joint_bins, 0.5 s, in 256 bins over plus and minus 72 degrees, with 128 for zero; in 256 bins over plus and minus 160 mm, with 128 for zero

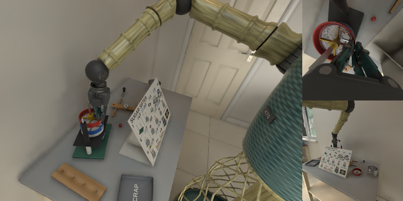R joints 105 21 51 92 -74 -56 -46, 785 -46 199, 0 1 -100, -96 -29 0, 8. Torso joints 795. Base. Camera 488 408 720, 12 -78 -61, -96 -26 14

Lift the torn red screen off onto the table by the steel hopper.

138 132 134 132 135 118 126 0 129 128 128 128
